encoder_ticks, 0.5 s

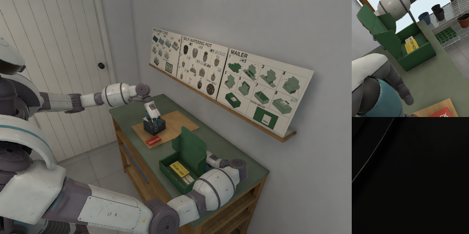R joints 59 18 -22 51 100 -98 -85, 729 -116 46, -25 55 -80, -5 81 58, 24, tips 21 28 153, 22 89 154, 9 55 93. L joints 57 47 -39 96 88 -78 -52, 664 232 124, 0 0 -100, -13 99 0, 8, tips 21 -39 153, 23 -80 155, 9 -54 92. Torso joints 517. Base. Camera 220 -685 866, 47 69 -55, 83 -56 -1
2717,2253,1800,2629,3187,933,1084,24,21,28,153,22,89,154,9,55,93,2698,2586,1601,3143,3047,1163,1457,8,21,-39,153,23,-80,155,9,-54,92,517,0,0,2048

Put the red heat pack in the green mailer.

2717,2253,1800,2629,3187,933,1084,23,22,28,153,22,89,154,9,54,92,2697,2586,1601,3143,3047,1163,1456,1,21,-46,153,24,-70,155,9,-54,93,517,0,0,2048
